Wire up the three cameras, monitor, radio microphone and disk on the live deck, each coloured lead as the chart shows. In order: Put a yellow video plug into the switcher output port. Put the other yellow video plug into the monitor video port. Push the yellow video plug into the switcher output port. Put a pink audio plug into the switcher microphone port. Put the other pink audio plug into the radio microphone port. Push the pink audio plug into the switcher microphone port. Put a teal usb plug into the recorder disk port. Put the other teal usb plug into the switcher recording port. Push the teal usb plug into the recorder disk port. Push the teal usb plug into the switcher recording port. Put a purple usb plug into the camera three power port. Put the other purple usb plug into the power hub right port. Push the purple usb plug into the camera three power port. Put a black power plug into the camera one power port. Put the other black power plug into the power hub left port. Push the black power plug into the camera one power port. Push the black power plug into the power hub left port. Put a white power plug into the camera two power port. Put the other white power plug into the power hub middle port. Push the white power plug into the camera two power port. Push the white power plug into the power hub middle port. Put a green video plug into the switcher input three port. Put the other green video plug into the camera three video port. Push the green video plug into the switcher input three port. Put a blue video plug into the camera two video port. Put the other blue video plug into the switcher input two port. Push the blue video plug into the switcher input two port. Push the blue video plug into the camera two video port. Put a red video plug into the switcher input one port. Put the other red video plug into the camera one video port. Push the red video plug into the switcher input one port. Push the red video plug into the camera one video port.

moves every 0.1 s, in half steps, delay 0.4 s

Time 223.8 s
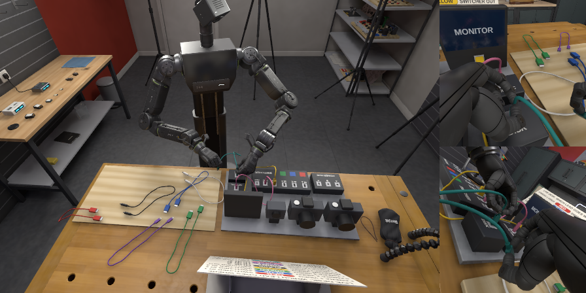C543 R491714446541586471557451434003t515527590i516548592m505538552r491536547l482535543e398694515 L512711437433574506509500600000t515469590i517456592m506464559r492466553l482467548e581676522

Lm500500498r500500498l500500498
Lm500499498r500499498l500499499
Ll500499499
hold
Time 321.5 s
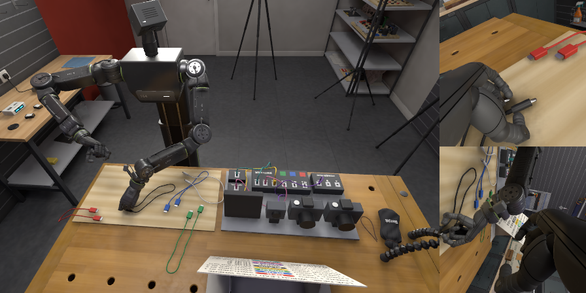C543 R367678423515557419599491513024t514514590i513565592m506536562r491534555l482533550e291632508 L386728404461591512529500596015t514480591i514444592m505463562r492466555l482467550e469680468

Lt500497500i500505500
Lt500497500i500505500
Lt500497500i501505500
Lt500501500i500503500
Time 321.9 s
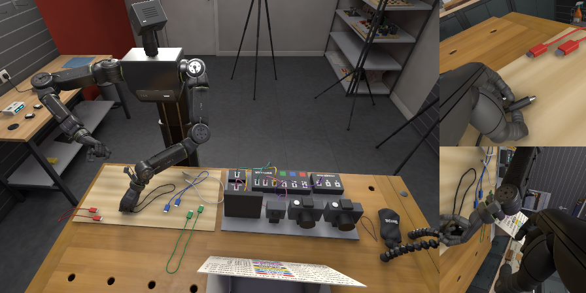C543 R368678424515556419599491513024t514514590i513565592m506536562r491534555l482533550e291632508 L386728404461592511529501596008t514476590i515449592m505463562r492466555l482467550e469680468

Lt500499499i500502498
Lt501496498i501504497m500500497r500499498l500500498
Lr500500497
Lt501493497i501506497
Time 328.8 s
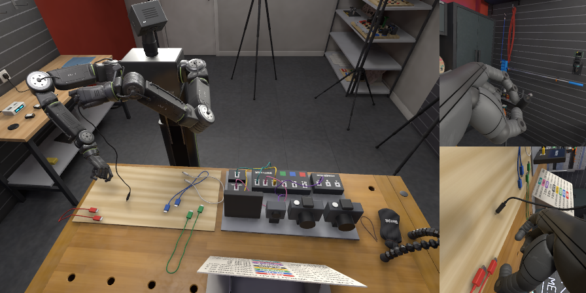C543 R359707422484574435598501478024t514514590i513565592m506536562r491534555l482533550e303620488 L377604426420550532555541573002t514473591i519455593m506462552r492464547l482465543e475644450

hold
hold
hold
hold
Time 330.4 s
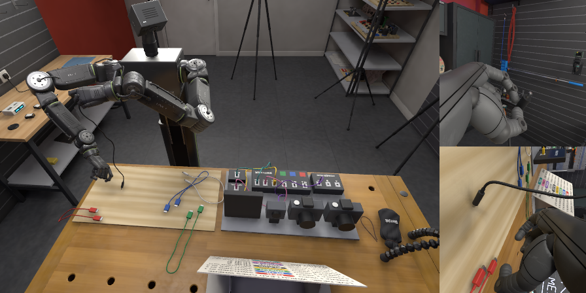C543 R359707422484574435598501478024t514514590i513565592m506536562r491534555l482533550e303620488 L377603426420550532555541573002t515473592i519455593m506462552r492464547l482465543e475644450

hold
hold
hold
hold
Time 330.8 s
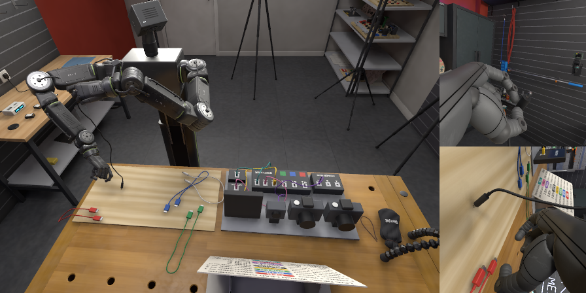C543 R359707422484574435598501478024t514514590i513565592m506536562r491534555l482533550e303620488 L378599426420550532555541573002t515473592i519455593m506462552r492464547l482465543e474641450

hold
hold
hold
hold
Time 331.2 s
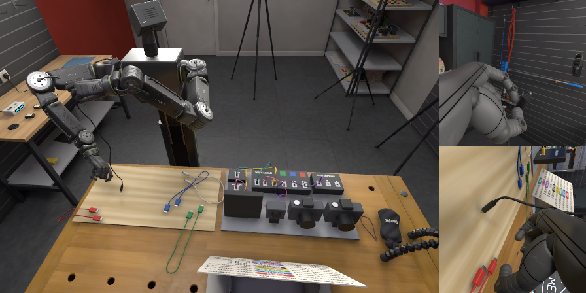C543 R359707422484574435598501478024t514514590i513565592m506536562r491534555l482533550e303620488 L377598426420550532555541573002t515473592i519455593m506462552r492464547l482465543e474640449

hold
hold
hold
hold
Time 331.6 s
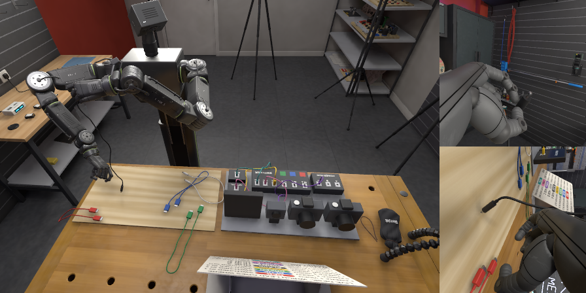C543 R359707422484574435598501478024t514514590i513565592m506536562r491534555l482533550e303620488 L377598426420550532555541573002t515473592i519455593m506462552r492464547l482465543e474640449

L502496500
L502492496
L502488490
L502488486
L502488486e498484498
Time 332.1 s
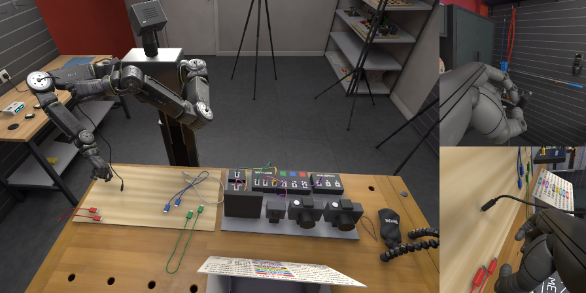C543 R359707422484574435598501478024t514514590i513565592m506536562r491534555l482533550e303620488 L377598426420550532555541573002t515473592i519455593m506462552r492464547l482465543e474641449

L502490490e502482498
L502492494e504482498
hold
hold
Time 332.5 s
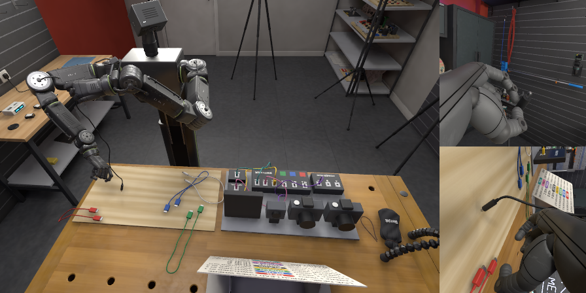C543 R359707422484574435598501478024t514514590i513565592m506536562r491534555l482533550e303620488 L377597425420550532555541573002t515473592i519455593m506462552r492464547l482465543e473639449

hold
hold
hold
hold
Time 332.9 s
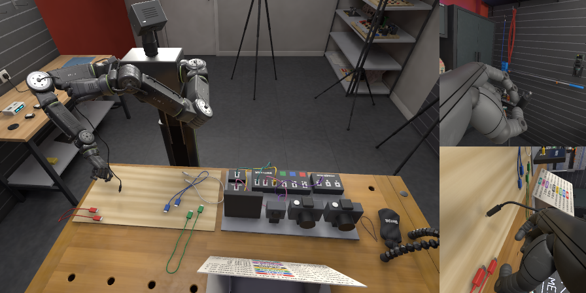C543 R359707422484574435598501478024t514514590i513565592m506536562r491534555l482533550e303620488 L377596423420550532555541573002t515473592i519455593m506462552r492464547l482465543e474637449

hold
hold
hold
hold
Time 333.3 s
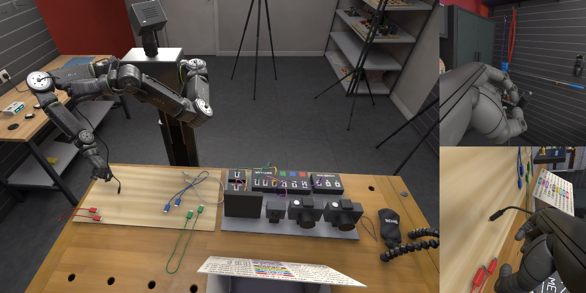C543 R359707422484574435598501478024t514514590i513565592m506536562r491534555l482533550e303620488 L377596423420550532555541573002t515473592i519455593m506462552r492464547l482465543e474637449

hold
hold
hold
hold
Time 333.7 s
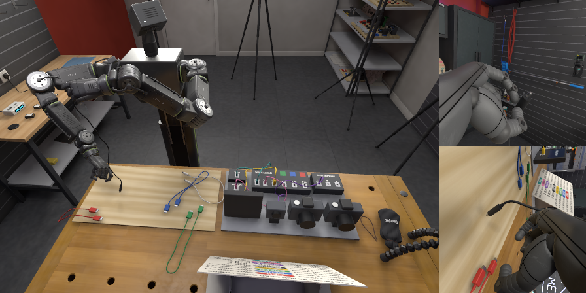C543 R359707422484574435598501478024t514514590i513565592m506536562r491534555l482533550e303620488 L377596423420550532555541573002t515473592i519455593m506462552r492464547l482465543e474637449

hold
hold
hold
hold
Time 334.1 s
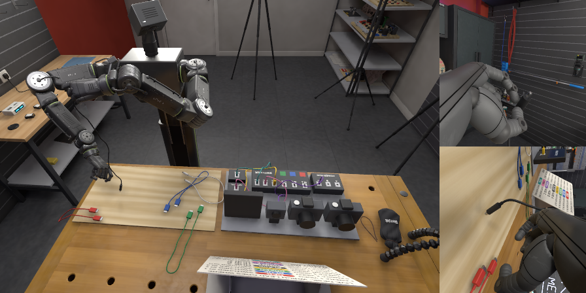C543 R359707422484574435598501478024t514514590i513565592m506536562r491534555l482533550e303620488 L377596423420550532555541573002t515473592i519455593m506462552r492464547l482465543e474637449

hold
L504496502500504500500
L504494502500510500500
L504492500500516500500
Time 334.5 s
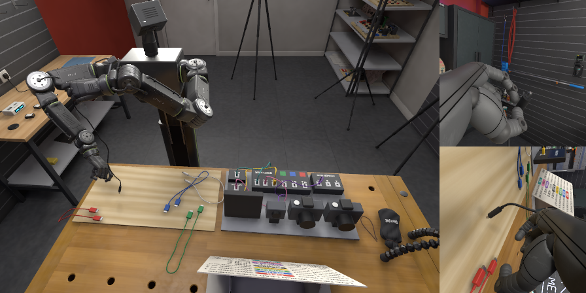C543 R359707422484574435598501478024t514514590i513565592m506536562r491534555l482533550e303620488 L377596423420550532555541573002t515473592i519455593m506462552r492464547l482465543e474637449

L502488500498522500500
L502488498498526500500
L502486500500530500500
L504486500500532500500e470472498
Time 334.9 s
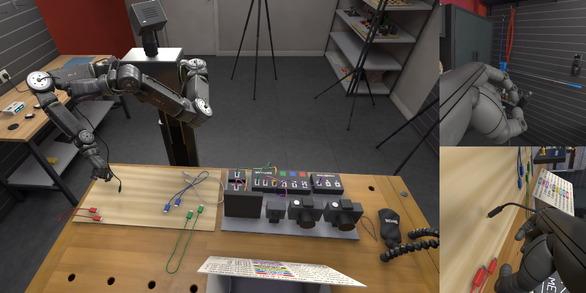C543 R359707422484574435598501478024t514514590i513565592m506536562r491534555l482533550e303620488 L377596423421551534557541571002t516473592i519455593m506462552r492464547l482465543e473637449

L504484500500532500500e474466500
L504484500500530502500e480458498
L504484500500528502500t502491495i498508494e478456502
L502488500500522502500t502489494i498510493e482460500
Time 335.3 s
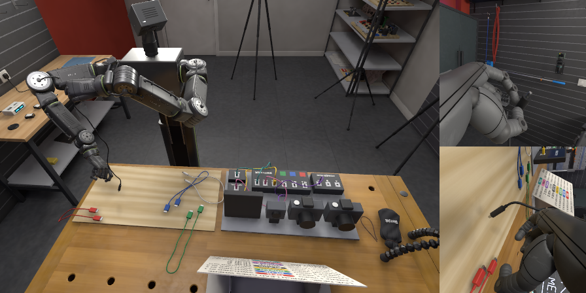C543 R359707422484574435598501478024t514514590i513565592m506536562r491534555l482533550e303620488 L377594422426551545566541563002t516473592i519455593m506462552r492464547l482465543e469635449

L504490500500518500500t502491495i498508494e480468502
Lt502490495i499509494e488474500
Lt502492496i499507496
hold
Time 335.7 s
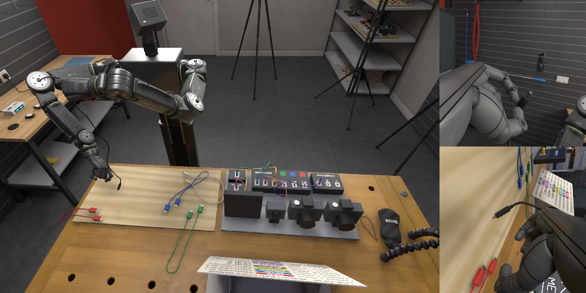C543 R359707422484574435598501478024t514514590i513565592m506536562r491534555l482533550e303620488 L378592422435550557576541551002t516473591i519455593m506462552r492464547l482465543e466629448

Lt499493497
Lt498495498i500504497
Lt499493498i501505497
Lt500492497i500506496
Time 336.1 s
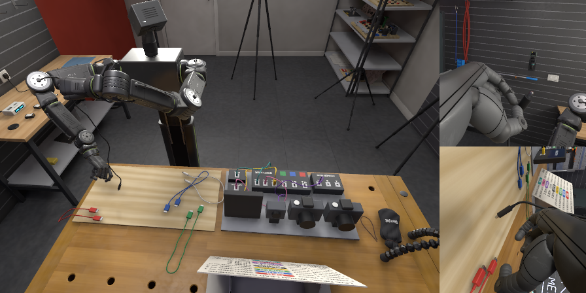C543 R359707422484574435598501478024t514514590i513565592m506536562r491534555l482533550e303620488 L378591422439551561579541546000t517469589i517459590m506462552r492464547l482465543e464625449

Lt501491496
Lt501490495i501508494
hold
Lt501496498i501504498m500499498r500499498l500499499
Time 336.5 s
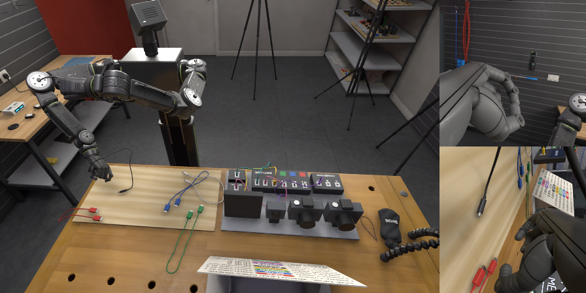C543 R359707422484574435598501478024t514514590i513565592m506536562r491534555l482533550e303620488 L378591422438551560579541546000t515468589i517460590m506462552r492464547l482465543e464625449

Lt500500499i500500499m500499499r500499499
Li499500500m500500502r500500501l501501501
Lm500501504r500501503l501502503
Lt500499500m500501504r500502504
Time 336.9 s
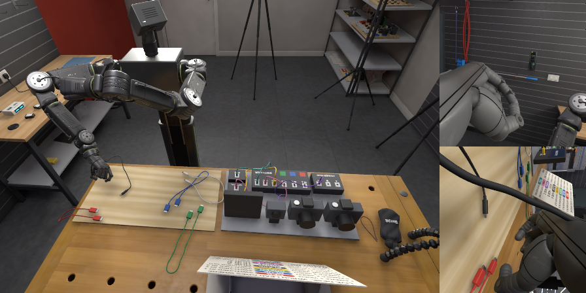C543 R359707422484574435598501478024t514514590i513565592m506536562r491534555l482533550e303620488 L378591422438551560579541546000t514467590i517459590m506462552r492464547l482465542e464625449

Lm500501503l500501502
Ll500500502
hold
Lm500500501r500500501
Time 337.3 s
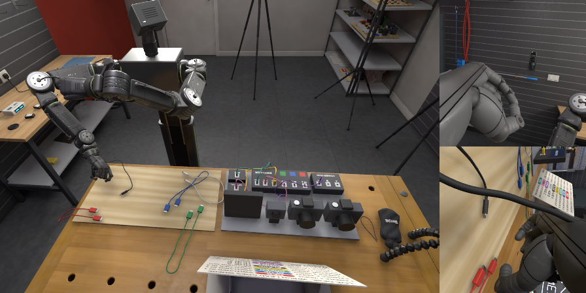C543 R359707422484574435598501478024t514514590i513565592m506536562r491534555l482533550e303620488 L378591422438551560579541546000t514468589i516458591m506462554r492464548l482466544e464625449

Lt500498499i500502499
hold
hold
hold
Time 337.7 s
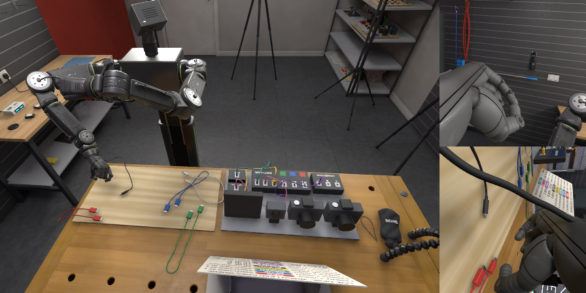C543 R359707422484574435598501478024t514514590i513565592m506536562r491534555l482533550e303620488 L378591422438551560579541546000t514468590i516458591m506463556r492465550l482466546e464625449

hold
hold
hold
hold
